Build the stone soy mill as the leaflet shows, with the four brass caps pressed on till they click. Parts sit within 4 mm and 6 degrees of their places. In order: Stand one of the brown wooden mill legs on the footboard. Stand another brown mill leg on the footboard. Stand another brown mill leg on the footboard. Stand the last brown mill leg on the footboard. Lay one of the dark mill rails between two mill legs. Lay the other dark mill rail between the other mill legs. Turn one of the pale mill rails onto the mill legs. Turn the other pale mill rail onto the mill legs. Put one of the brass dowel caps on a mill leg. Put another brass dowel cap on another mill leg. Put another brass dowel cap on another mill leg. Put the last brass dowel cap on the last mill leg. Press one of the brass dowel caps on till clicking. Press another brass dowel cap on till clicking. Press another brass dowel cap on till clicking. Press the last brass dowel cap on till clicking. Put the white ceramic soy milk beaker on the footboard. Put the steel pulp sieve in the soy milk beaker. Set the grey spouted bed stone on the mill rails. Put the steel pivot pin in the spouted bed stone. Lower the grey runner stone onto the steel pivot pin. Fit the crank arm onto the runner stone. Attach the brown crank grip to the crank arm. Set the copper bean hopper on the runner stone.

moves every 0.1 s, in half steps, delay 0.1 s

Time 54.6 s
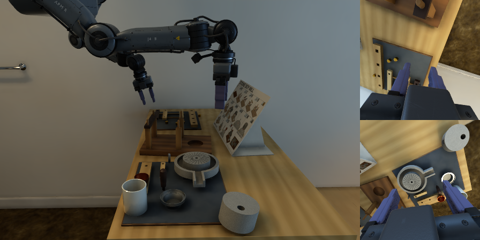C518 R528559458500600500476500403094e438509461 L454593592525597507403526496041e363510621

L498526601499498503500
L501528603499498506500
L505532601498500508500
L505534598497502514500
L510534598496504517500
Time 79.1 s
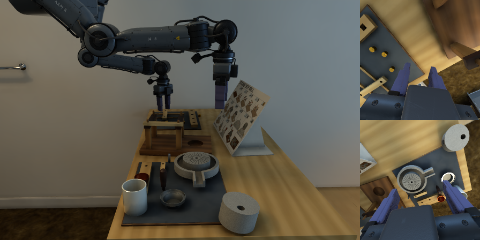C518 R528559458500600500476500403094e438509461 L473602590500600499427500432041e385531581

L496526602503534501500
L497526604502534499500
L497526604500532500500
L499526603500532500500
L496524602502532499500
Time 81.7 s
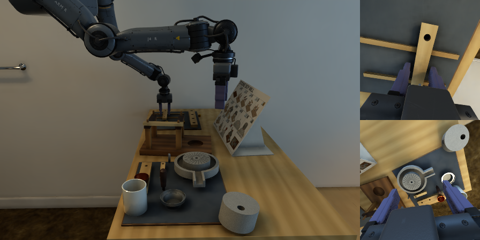C518 R528559458500600500476500403094e438509461 L470629655500600500400500499041e409525619

hold
L500500500
hold
hold
hold
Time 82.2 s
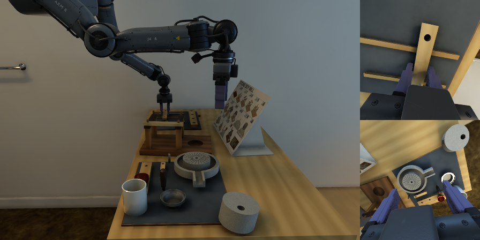C518 R528559458500600500476500403094e438509461 L471629655500600500400500499025e409525619

hold
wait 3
L501474494500498500500e486506485
L502450485500494500500e473512472
L503446456500482500500
L504450431500470500500
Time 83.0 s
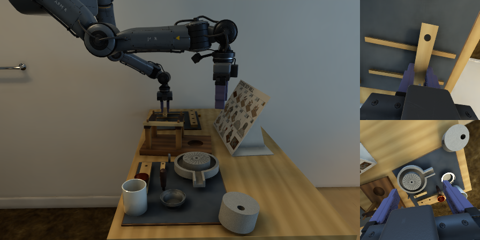C518 R528559458500600500476500403094e438508461 L471624654500600500400500497025e406527616

L504458417500464500500
L506466416498464501500
L507470417498464501500
L509470416500462500500
L506472416500464500500
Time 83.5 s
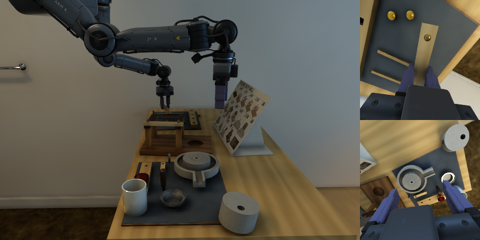C518 R528559458500600500476500403094e438508461 L473613633500600500406500465025e399532596

L506472416500464500500
L507470417500464500500
L507470417498464501500
L505472419498464501500
L507472417500464500500
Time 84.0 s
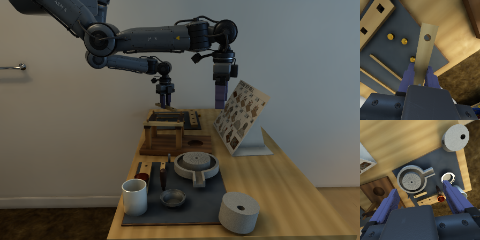C518 R528559458500600500476500403094e438508461 L475604609500600500424500435025e393533581

L507472417500464500500
L507472417500464500500
L507472417500466500500
L506472420498466501500
L508472419498464501500
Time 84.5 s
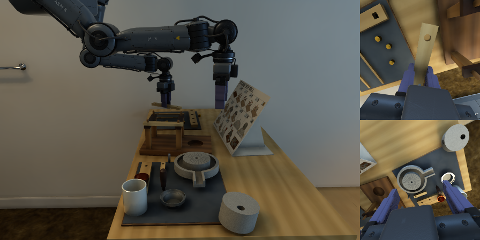C518 R528559458500600500476500403094e438508461 L477596586500600501451501413025e388532580

L508474419500464500500
L507478425500466500500
L506486430499470498500
L506500442499476498500
L503512460498482501500
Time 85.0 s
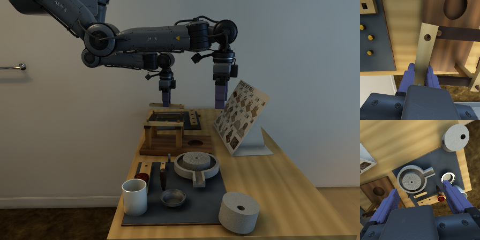C518 R528559458500600500476500403094e438508461 L479590565500600500482500402025e390532585

L502510480498490501500
L500504493
hold
hold
hold
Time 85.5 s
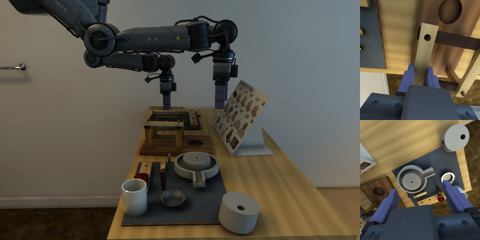C518 R528559458500600500476500403094e438508461 L479592559500600500490500400025e392533585

L502502499
L501506497
L501508497
L502508499
L502510499
L500510500
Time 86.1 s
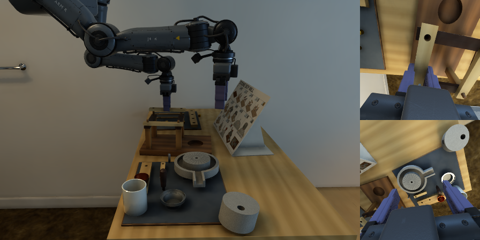C518 R528559458500600500476500403094e438508461 L479593559500600500490500400025e393533585

L498510501
L500510500
L500510500
L500510500
L500510500
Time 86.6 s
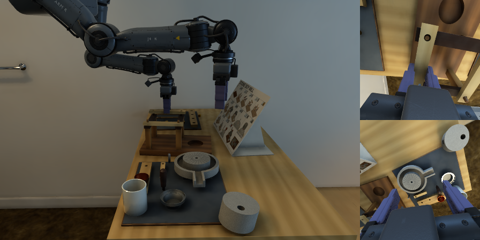C518 R528559458500600500476500403094e438508461 L479597559500600500490500400025e393533586

L500510500
L500510500
L500510500
L500508500
hold
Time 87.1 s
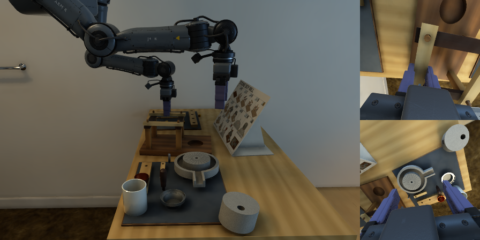C518 R528559458500600500476500403094e438508461 L479599559500600500490500400025e394533586

hold
hold
L500502500499500498512
hold
hold
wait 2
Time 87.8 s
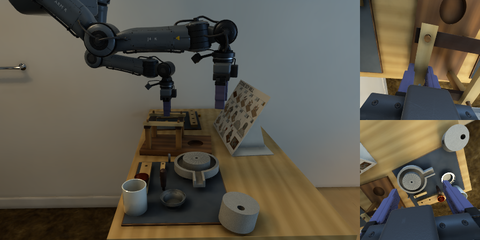C518 R528559458500600500476500403094e438508461 L479599559500600499490499400025e393533585

hold
L501486502
L501458502
L505452523500502500500
L510472557501504502500
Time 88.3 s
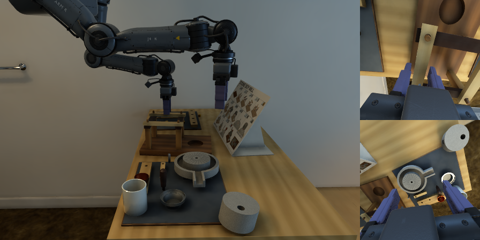C518 R528559458500600500476500403094e438508461 L479595559501600499490499400037e393533585

L516504582501506502500
L519534590500508500500
L519554590502508499500
L517560591502506499500
L518558593500506500500
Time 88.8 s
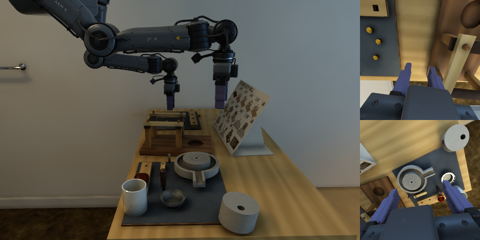C518 R528559458500600500476500403094e438508461 L484601583500600500484500401037e395533582

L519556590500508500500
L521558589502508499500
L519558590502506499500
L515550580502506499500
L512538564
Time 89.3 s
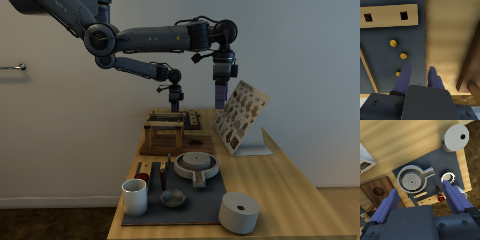C518 R528559458500600500476500403094e438508461 L488615605500600500478500402037e405534586

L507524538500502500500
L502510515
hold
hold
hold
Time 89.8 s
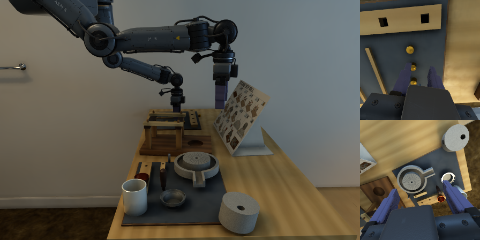C518 R528559458500600500476500403094e438508461 L490621614500600500476500403037e410533591

hold
L492500514
L485500528
L477500543
L475500547
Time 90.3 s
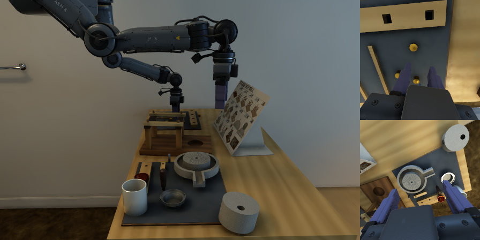C518 R528559458500600500476500403094e438508461 L488621618500600500476500403037e409533591

L478500540
L483500530
L491500515
hold
L500500500
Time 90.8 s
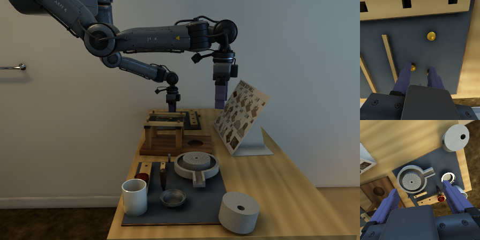C518 R528559458500600500476500403094e438508461 L483621627500600500476500403037e407533593

hold
hold
L495500510
L488500522
L487500527
L489500524
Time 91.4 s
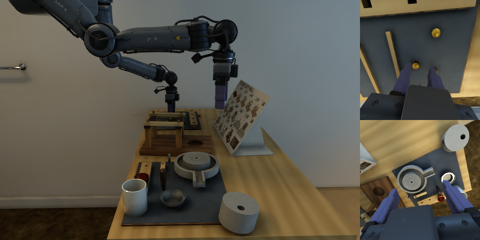C518 R528559458500600500476500403094e438508461 L482621630500600500476500403037e407533594

hold
L498500504
hold
hold
hold
L502514499
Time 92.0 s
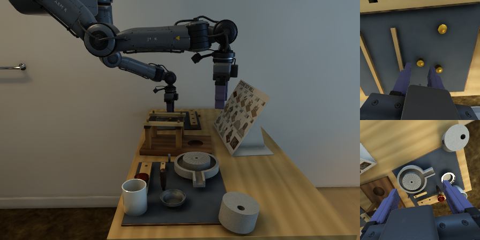C518 R528559458500600500476500403094e438508461 L480621632500600500476500403037e407533594

L502530499
L499536498
L499536498
L500530500
L500522500
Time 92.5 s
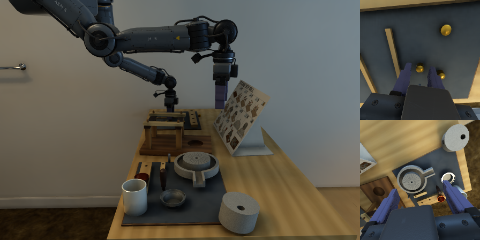C518 R528559458500600500476500403094e438508461 L480629632500600500476500403037e410532598

hold
hold
L500500500
L500500500500500500463
hold
hold
